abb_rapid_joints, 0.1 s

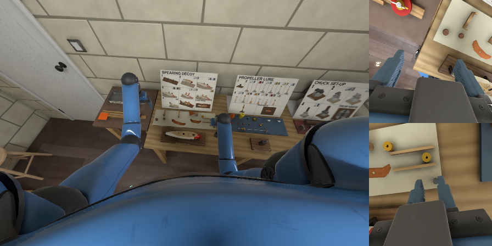R joints 10 -3 103 0 -78 1, 493 -292 66, 37 -7 -93, -20 -98 0, 27. L joints -3 33 82 0 -115 3, 610 187 210, 0 0 -100, 0 -100 0, 94. Torso joints 775. Camera 96 -10 863, 48 -7 -87, -15 -99 0
T_ROB_R: MoveAbsJ [10.4,-3.3,103.2,-0.2,-77.8,0.9], vmax, fine, tool0;
T_ROB_R: g_MoveTo 27.2;
T_ROB_L: MoveAbsJ [-3.1,32.7,82.2,0.0,-114.8,3.1], vmax, fine, tool0;
T_ROB_L: g_MoveTo 94.0;
Set_torso [775.4];

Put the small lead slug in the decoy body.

T_ROB_R: MoveAbsJ [11.9,-2.6,99.8,0.2,-75.0,-0.1], vmax, fine, tool0;
T_ROB_L: MoveAbsJ [-3.0,32.6,82.2,0.0,-114.9,3.0], vmax, fine, tool0;
